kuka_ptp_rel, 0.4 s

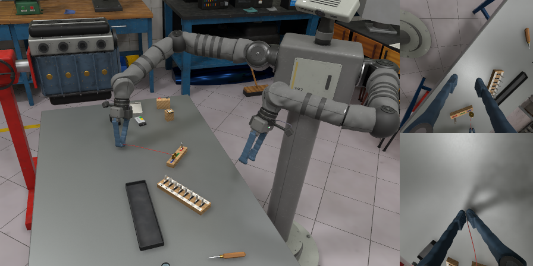R joints 31 94 -53 77 -84 60 -127, 429 -716 21, 35 7 -93, -94 7 -34, 2. L joints 88 1 -88 100 -139 98 138, 451 -170 123, 25 -22 -94, 89 -33 32, 46. Camera 1464 -39 878, -80 -25 -55, -33 94 4

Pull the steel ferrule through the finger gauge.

R: PTP_REL {A1 0.07, A2 -0.50, A3 0.28, A4 -1.58, A5 0.13, A6 0.84, A7 -1.51}
R: GRIP(0.0)
